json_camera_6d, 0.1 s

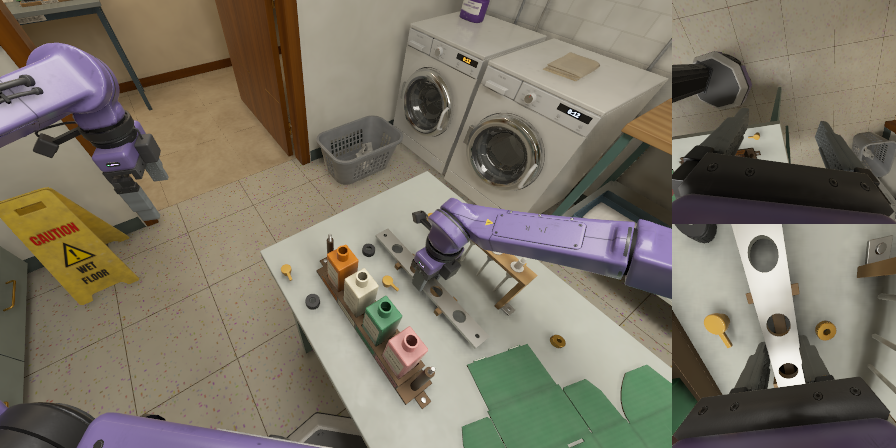R 214 129 691, 0 62 78, 85 -41 34, 41. L -342 -58 549, 0 63 78, -21 -76 61, 94. Base. Camera 649, 0 -63 -78
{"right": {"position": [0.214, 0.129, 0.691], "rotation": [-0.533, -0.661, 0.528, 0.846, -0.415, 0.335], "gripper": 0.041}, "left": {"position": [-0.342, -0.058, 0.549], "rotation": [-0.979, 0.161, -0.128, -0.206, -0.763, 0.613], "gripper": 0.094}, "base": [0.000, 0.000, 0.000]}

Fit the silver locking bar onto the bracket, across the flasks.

{"right": {"position": [0.213, 0.117, 0.676], "rotation": [-0.532, -0.662, 0.529, 0.847, -0.413, 0.335], "gripper": 0.001}, "left": {"position": [-0.342, -0.058, 0.549], "rotation": [-0.979, 0.161, -0.128, -0.206, -0.763, 0.613], "gripper": 0.094}, "base": [0.000, 0.000, 0.000]}
